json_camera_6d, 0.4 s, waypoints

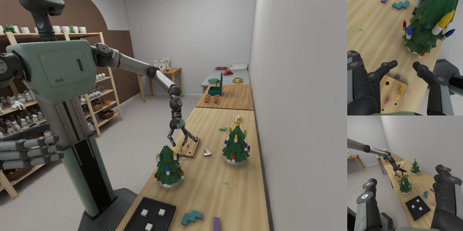R -320 54 414, 73 -25 64, 69 28 -67, 126, tips 0 -75 145, 23 74 147, 0 74 147, -23 74 147. L 29 160 933, 7 98 -20, -100 8 4, 34, tips 0 27 145, 23 -98 133, 0 -25 147, -23 -103 129. Base. Camera 688, -9 -90 -42
{"right": {"position": [-0.320, 0.054, 0.414], "rotation": [0.014, -0.928, -0.374, 0.687, 0.280, -0.670], "gripper": 0.126, "thumb": [0.000, -0.075, 0.145], "index": [0.023, 0.074, 0.147], "middle": [0.000, 0.074, 0.147], "ring": [-0.023, 0.074, 0.147]}, "left": {"position": [0.029, 0.160, 0.933], "rotation": [-0.059, -0.200, -0.978, -0.996, 0.078, 0.044], "gripper": 0.034, "thumb": [0.000, 0.027, 0.145], "index": [0.023, -0.098, 0.133], "middle": [0.000, -0.025, 0.147], "ring": [-0.023, -0.103, 0.129]}, "base": [0.000, 0.000, 0.000]}

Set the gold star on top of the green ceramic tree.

{"right": {"position": [-0.320, 0.054, 0.414], "rotation": [0.015, -0.928, -0.373, 0.687, 0.281, -0.670], "gripper": 0.126, "thumb": [0.000, -0.075, 0.145], "index": [0.023, 0.074, 0.147], "middle": [0.000, 0.074, 0.147], "ring": [-0.023, 0.074, 0.147]}, "left": {"position": [0.019, 0.161, 0.976], "rotation": [0.281, -0.304, -0.910, -0.899, 0.248, -0.360], "gripper": 0.035, "thumb": [0.000, 0.027, 0.145], "index": [0.023, -0.102, 0.129], "middle": [0.000, -0.025, 0.147], "ring": [-0.023, -0.103, 0.129]}, "base": [0.000, 0.000, 0.000]}
